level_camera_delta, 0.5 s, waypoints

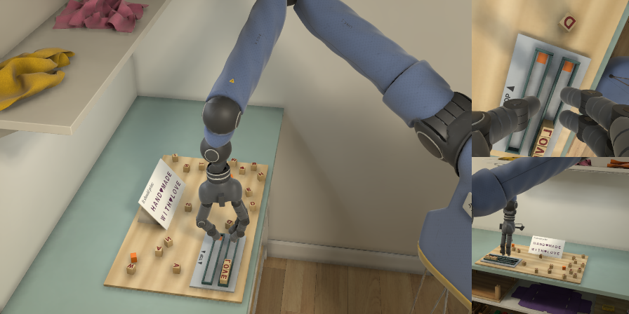R -21 1038 1154, 8 100 -5, 99 -7 10, 22, tips 0 -23 177, 15 21 178, -15 22 178. Base. Camera 1920, 0 57 82, 100 -1 0

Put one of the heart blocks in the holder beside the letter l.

R486499657502567501501t500500500i500500500m500500500 B500500501
